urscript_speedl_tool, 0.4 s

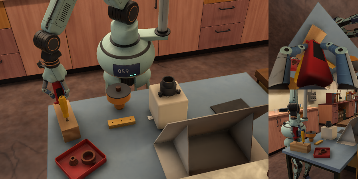R -341 734 934, -1 100 1, 92 1 40, 41, tips 0 -25 146, 25 16 146, -26 16 146. Base. Camera 886, -2 61 79, 100 3 0

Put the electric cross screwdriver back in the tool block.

speedl(in_tool([0.000, -0.001, 0.004, 0.00, 0.00, 0.00]), a=5)
rq_move(217)
set_thumb([0.000, -0.050, 0.022])
set_index([0.097, 0.038, 0.062])
set_middle([-0.095, 0.040, 0.060])
set_base([0.000, 0.000, 0.000])
